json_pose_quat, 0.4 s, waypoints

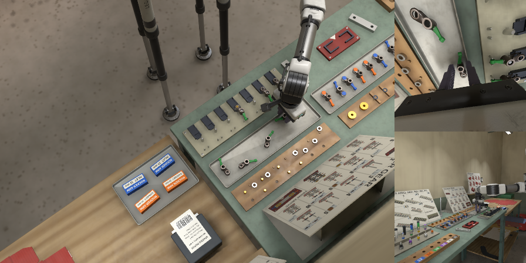R 701 115 880, -1 -1 -100, -98 -19 1, 27. Base. Camera 1161 -326 2236, -36 10 -93, 40 92 -5
{"arm": {"position": [0.701, 0.115, 0.880], "rotation": [0.006, 0.771, -0.637, -0.001], "gripper": 0.027}, "base": [0.000, 0.000, 0.000]}

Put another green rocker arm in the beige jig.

{"arm": {"gripper": 0.009}}
